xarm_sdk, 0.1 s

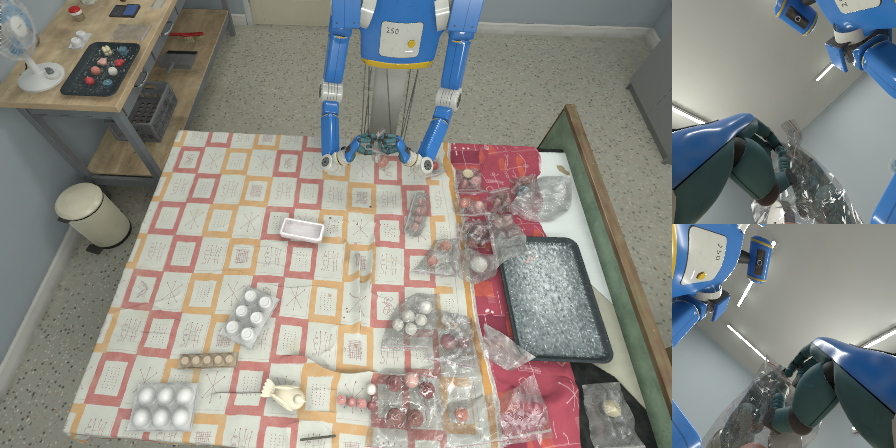R 479 -59 980, -1 100 5, 0 -5 100, 17, tips 17 24 106, 17 69 107, 6 43 74. L 480 -71 985, 2 -100 0, 0 0 -100, 0, tips 17 -43 104, 20 -55 106, 6 -45 63. Base. Camera 1497 -142 2072, -51 -4 -86, -7 100 -1
right.set_servo_cartesian([479.0, -58.7, 979.7, 87.2, 0.0, -179.2])
right.set_gripper_position(150)
right.move_thumb(17.3, 24.4, 106.2)
right.move_index(17.0, 69.3, 107.3)
right.move_middle(6.1, 43.4, 74.5)
left.set_servo_cartesian([480.2, -70.7, 984.7, -89.8, 0.1, -179.1])
left.set_gripper_position(0)
left.move_thumb(17.2, -42.5, 104.0)
left.move_index(19.6, -54.6, 105.9)
left.move_middle(6.4, -44.7, 62.6)
base.move(0.0, 0.0, 0.0)

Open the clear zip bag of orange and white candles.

right.set_servo_cartesian([479.0, -58.0, 979.6, 87.2, 0.0, -179.2])
right.set_gripper_position(152)
right.move_thumb(17.6, 24.1, 106.3)
right.move_index(17.0, 68.3, 108.3)
right.move_middle(6.1, 44.1, 74.0)
left.set_servo_cartesian([480.2, -71.6, 985.0, -89.8, 0.1, -179.1])
left.move_thumb(20.8, -58.1, 94.2)
left.move_index(22.6, -39.9, 96.9)
left.move_middle(6.4, -44.5, 63.3)
base.move(0.1, 0.0, 0.0)
